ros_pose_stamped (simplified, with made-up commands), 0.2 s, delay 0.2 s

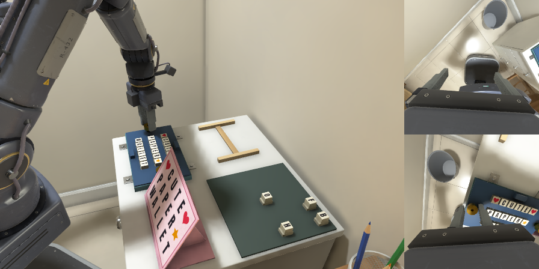R 462 -202 765, 0 0 -100, -38 -92 0, 33. L 368 168 958, 0 0 -100, 0 -100 0, 110. Base. Camera -94 -667 1226, 72 37 -58, 46 -89 -1
right_pose: {position: {x: 0.4619, y: -0.2021, z: 0.7646}, orientation: {x: 0.981, y: -0.195, z: 0.000, w: 0.001}}
right_gripper: {position: 0.0326}
left_pose: {position: {x: 0.3681, y: 0.1679, z: 0.9583}, orientation: {x: -1.000, y: 0.000, z: 0.001, w: 0.000}}
left_gripper: {position: 0.1100}
base: {forward: 0.0000, left: 0.0000, turn_left: 0.000}

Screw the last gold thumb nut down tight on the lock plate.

right_pose: {position: {x: 0.4622, y: -0.2016, z: 0.7638}, orientation: {x: 0.989, y: -0.145, z: -0.001, w: 0.001}}
right_gripper: {position: 0.0000}
left_pose: {position: {x: 0.3682, y: 0.1680, z: 0.9582}, orientation: {x: -1.000, y: 0.000, z: 0.000, w: 0.000}}
